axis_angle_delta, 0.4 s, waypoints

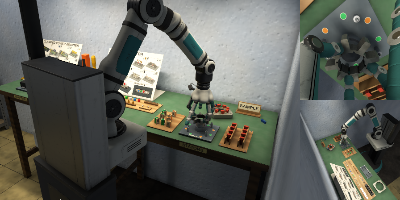R 527 -142 80, 0 0 -100, 18 -98 0, 49, tips 0 -28 144, 98 -32 141, 22 27 146, -22 27 146, -98 -32 141. Base. Camera -477 -632 644, 72 57 -40, 62 -78 0

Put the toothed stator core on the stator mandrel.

position: 0.0 0.0 -0.2; gripper: 3.4; thumb: 0.0 1.5 -0.7; index: 0.3 -0.1 -0.2; middle: -1.3 -1.3 -0.7; ring: 1.3 -1.3 -0.7; little: -0.3 -0.1 -0.2
base: 0.0 0.0 0.0
